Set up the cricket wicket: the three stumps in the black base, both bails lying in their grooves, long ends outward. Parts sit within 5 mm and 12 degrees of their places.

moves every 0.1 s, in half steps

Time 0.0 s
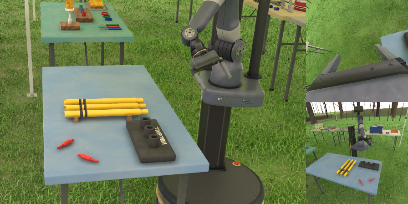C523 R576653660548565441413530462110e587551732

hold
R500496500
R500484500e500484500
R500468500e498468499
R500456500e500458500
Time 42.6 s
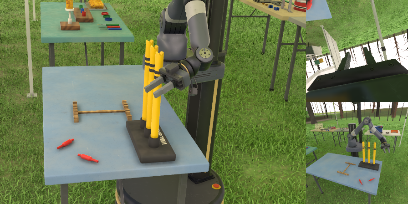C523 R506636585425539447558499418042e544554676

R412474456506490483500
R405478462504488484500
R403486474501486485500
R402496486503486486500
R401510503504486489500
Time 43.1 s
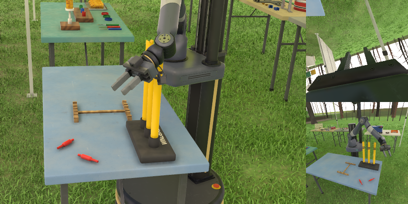C523 R480633577438551440566493426042e526550678

R406526518504486489500
R418544535506488489500
R430556548508488490500
R444566558511488489500
R452574563512490490500
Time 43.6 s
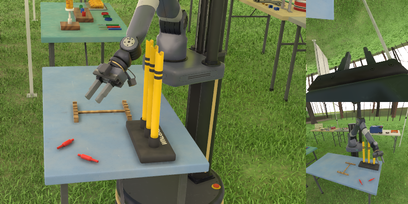C523 R460645587450560438574492433042e510551681

R460578566513492488500
R465578570515492489500
R469578571515490489500
R469578571516490487500
R467574571516492487500
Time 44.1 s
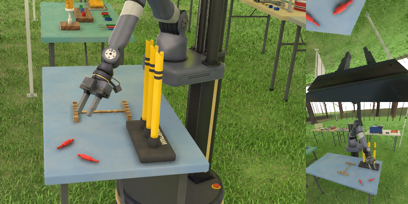C523 R449670607464575444579493439042e497557682

R468568567517492489500
R465572570519492490500
R462572571521492489500
R461572575524492488500
R459572579525492490500
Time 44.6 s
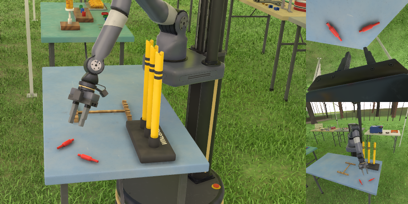C523 R438690626477588458583495444042e483566685

R460568577525494490500
R464564572525494490500
R471552560520494493500
R481536544515496495500
R491518524510498497500
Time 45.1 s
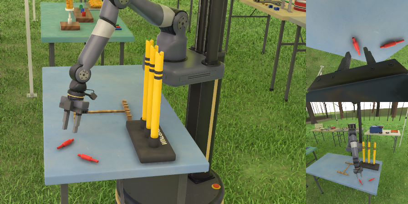C523 R431704641484595473585499448042e472576687

R496506509504500500500
R499498502
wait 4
R502498501
hold
hold
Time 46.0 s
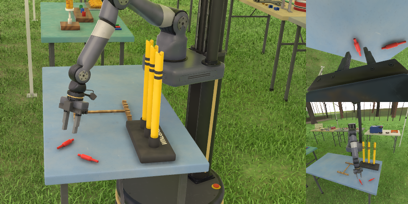C523 R430705642485596475585500448042e472577687

R498514495
R492532486
R493542485
R493540489
R495534492
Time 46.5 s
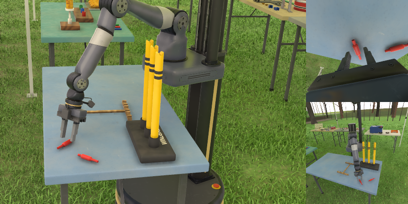C523 R429712639485596475585500448042e470586685

R496526494
R499514497
hold
hold
R502480505
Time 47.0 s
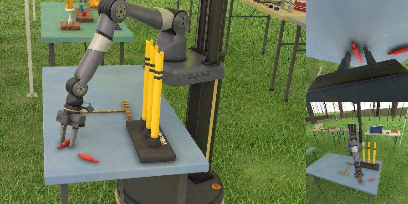C523 R428717637485596475585500448042e469590684

R505464510
R508454514
R510450514
R508456514
R505468510
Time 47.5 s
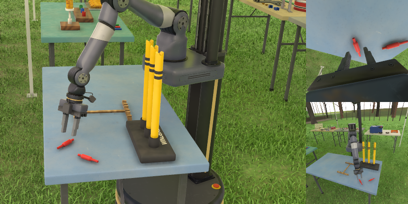C523 R430706640485596475585500448042e472579686

R502482505
hold
R501498503
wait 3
R497518497497500501500
R495538492
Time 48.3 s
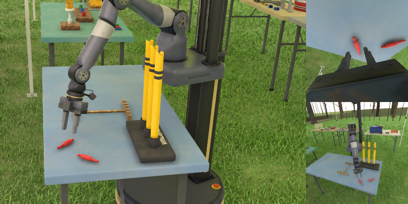C523 R430704640485595475585500448042e472578687

R493546491
R493542489
R495536492
R496526494
R499512497
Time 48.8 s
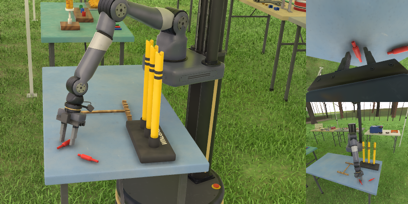C523 R428717637484595474585500448042e469589684

R500504500
hold
hold
R501498503500500500460
R501498503500500500460
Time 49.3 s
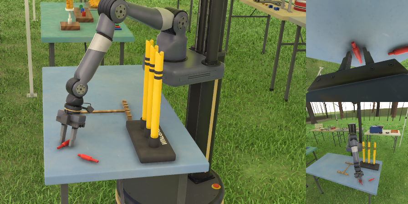C523 R428718637484595474585500448032e469590684

R502498501500500500464
hold
hold
R499498502
R499492502
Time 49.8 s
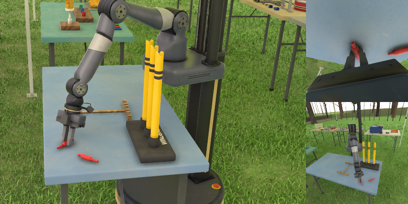C523 R428717637484595474585500448016e469590684

R501470503
R504444501500504500500
R513422505501514496500
R525408507502522494500
R531410508502530494500
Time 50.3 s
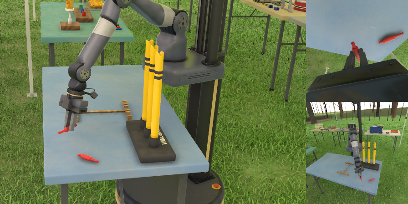C523 R431699638484596477578498438016e474575686

R535424509504536495500
R537432510504538495500
R539438510501538496500
R539438510501538496500
R539438510501538496500
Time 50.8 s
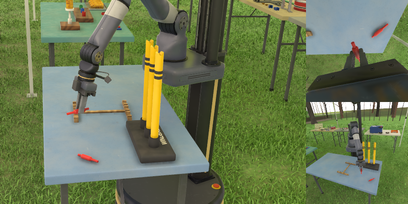C523 R442681640481597485551497414016e485558689

R539436510503540497500
R540436513503540497500
R542436514503538497500
R542438514503538499500
R542438514503538499500
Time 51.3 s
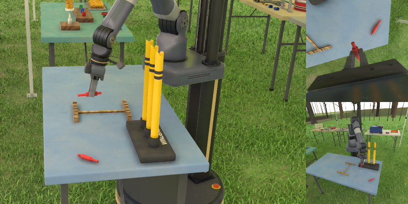C523 R453663643479598495516498401016e497546694

R542436514503538499500
R543438516504538500500
R544438514504538501500
R544440514502538501500
R545440517502538501500
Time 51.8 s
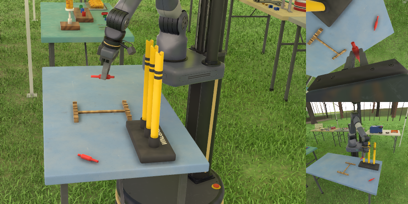C523 R464648646479598504483500401016e508536701

R544442519502538501500
R545442517504538501500
R547442518504538501500
R547442518501538503500
R546444520501538503500
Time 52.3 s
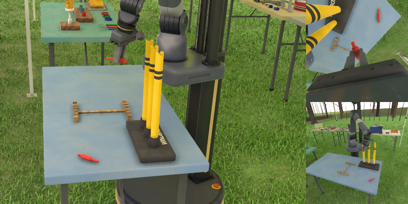C523 R477632651481597513449502414016e517530709

R549446518502538501500
R549446518502538501500
R546448520503538503500
R548450520503538503500
R550454519501538503500
